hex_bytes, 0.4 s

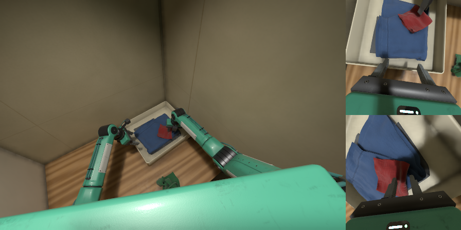R -10 833 511, -22 97 7, 97 22 5, 36. L -253 765 405, 39 88 28, 58 0 -82, 80. Base. Head -9 52. Camera 905, 0 79 62, 100 0 0

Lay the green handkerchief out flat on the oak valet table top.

8028167F7800800800ACA800800800800800800459800800800800800
